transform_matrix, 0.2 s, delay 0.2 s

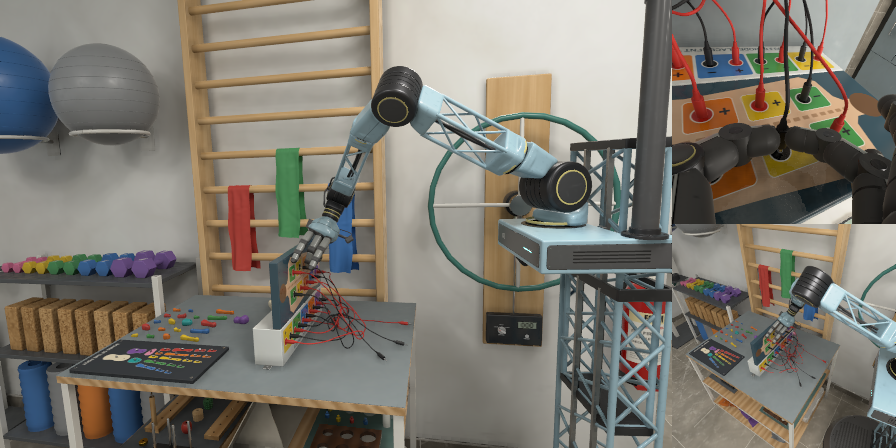R 775 -134 1053, 39 39 -84, -1 91 42, 4, tips 0 -16 158, 30 95 176, 0 11 162, -30 95 176. Camera 542 1211 1394, 10 -98 -15, -99 -10 -4
matrix: -0.923 -0.009 0.386 0.775 0.154 0.908 0.389 -0.134 -0.354 0.419 -0.836 1.053; gripper: 0.004; thumb: 0.000 -0.016 0.158; index: 0.030 0.095 0.176; middle: 0.000 0.011 0.162; ring: -0.030 0.095 0.176

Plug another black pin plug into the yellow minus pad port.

matrix: -0.920 -0.058 0.388 0.778 0.114 0.906 0.407 -0.130 -0.375 0.419 -0.827 1.055; gripper: 0.000; thumb: 0.000 0.002 0.146; middle: 0.000 -0.017 0.141
